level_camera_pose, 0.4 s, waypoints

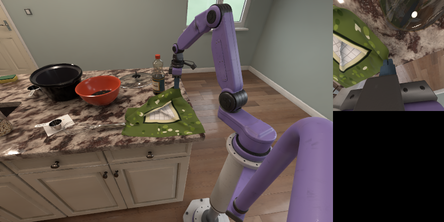R 60 436 782, 0 100 1, 13 -1 99, 2. Camera 524, 0 62 78, 100 0 0
R515609446500600501513499599002

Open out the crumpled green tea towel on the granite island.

R530587418506599492473510596002
